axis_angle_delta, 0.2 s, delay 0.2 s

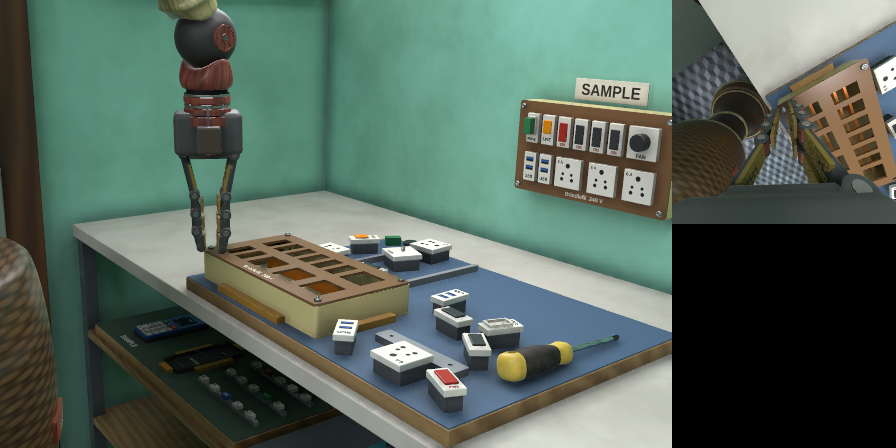R 392 258 83, 1 1 -100, 100 -6 1, 15. Camera 304 -818 380, 24 94 -25, 97 -24 2

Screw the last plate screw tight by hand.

position: 0.5 0.2 0.1; rotation: -0.02 -0.01 1.00 54.0
